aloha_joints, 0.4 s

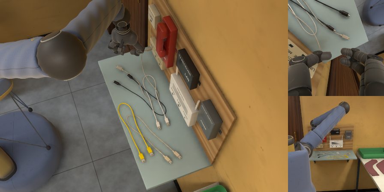R joints -8 125 1 126 -52 18 24, 579 -514 106, 16 6 -99, -40 92 0, 23, tips 0 -23 159, 15 22 160, -15 22 160. Torso joints 567. Base. Camera -102 -1177 1238, 41 34 -85, 64 -77 0
[-0.141, 2.185, 0.017, 2.198, -0.910, 0.321, 0.426, 0.15, 0.000, -0.023, 0.159, 0.015, 0.022, 0.160, -0.015, 0.022, 0.160, 0.567, 0.000, 0.000, 0.000]

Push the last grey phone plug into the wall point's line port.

[-0.128, 2.211, -0.020, 2.203, -0.879, 0.405, -0.036, 0.15, 0.000, -0.024, 0.159, 0.015, 0.022, 0.160, -0.015, 0.022, 0.160, 0.566, 0.000, 0.000, 0.000]
